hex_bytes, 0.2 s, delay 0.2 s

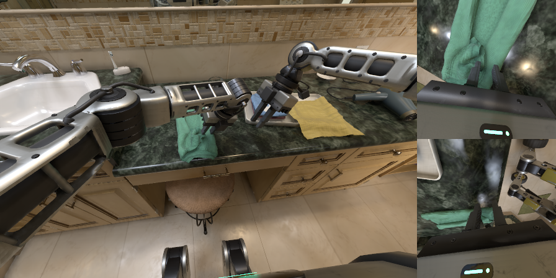R 167 324 374, -38 92 -14, 34 0 -94, 25. L -2 394 398, -38 90 21, 89 30 33, 27. Base. Head -6 48. Camera 434, 0 74 67, 100 0 0

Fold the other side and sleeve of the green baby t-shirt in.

800800800800800800C5D81A80D7A37997FA7EDC25800800800800800
